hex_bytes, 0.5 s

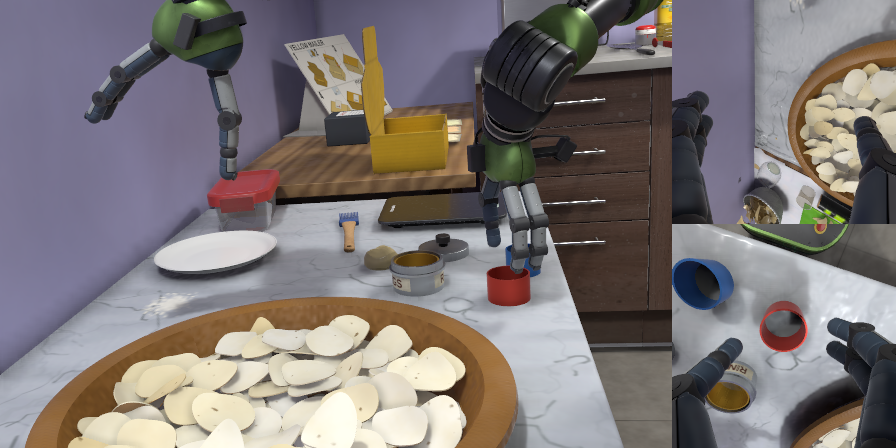R 185 295 850, 0 100 0, 19 0 -98, 77, tips 0 -47 145, 12 47 147, -12 47 147. L -190 102 748, -47 88 9, 86 48 -16, 126, tips 0 75 145, 12 -74 147, -12 -74 147. Base. Camera 364, -3 28 96, 99 10 0

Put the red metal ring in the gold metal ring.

7E97FA94A8008008009D48008707EF8007927F48007927F4800800800800800800000800800800800800800800800800800800800
